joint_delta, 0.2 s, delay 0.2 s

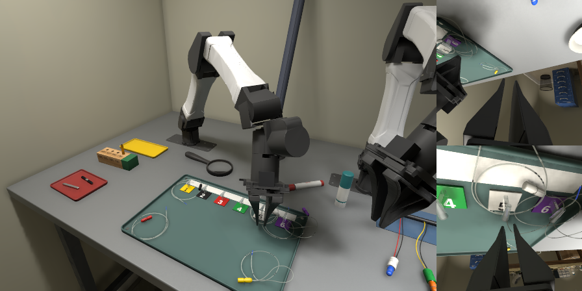R joints 57 34 83 37 106 30, 345 92 22, 46 19 -87, -39 92 0, 13. L joints -10 -11 115 54 61 -52, 353 296 128, 40 -43 -81, 75 67 2, 14. Camera 751 217 422, -77 -44 -46, -49 87 -1

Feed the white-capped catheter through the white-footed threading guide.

R500500500496502497491
